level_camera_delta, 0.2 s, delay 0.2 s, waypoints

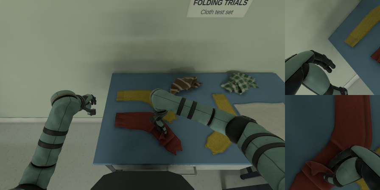R 104 610 259, 47 66 -59, -41 75 51, 8, tips 13 30 104, 17 51 105, 4 50 105. L -242 530 344, 0 100 0, 0 0 -100, 47, tips 13 -9 105, 18 -69 105, 4 -69 105. Base. Head 0 48. Camera 1444, 0 78 63, 100 0 0

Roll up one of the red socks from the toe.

R500471500517500514499t500500500i500500500m500501500 L500500500500500500501t500500500i500500500m500500500 B500500500
